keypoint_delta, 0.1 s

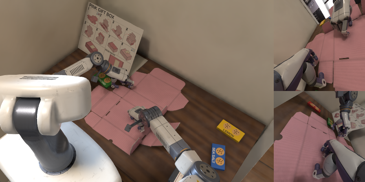R -17 1107 661, 0 100 0, -52 0 85, 30, tips 16 16 107, 16 78 107, 6 44 74, -10 40 66, -21 39 59. L -80 1088 868, 17 98 -2, -97 17 14, 31, tips 16 -16 107, 16 -79 108, 6 -44 74, -10 -40 66, -21 -39 60. Base. Camera 1866, -1 79 61, 100 1 0

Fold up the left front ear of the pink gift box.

R503498499500500496495500504t500499501i500501500m500499500r500500500l500500500 L492504503493500500503500510t500500500i500500500m500500500r500500501l500500500 B500500500
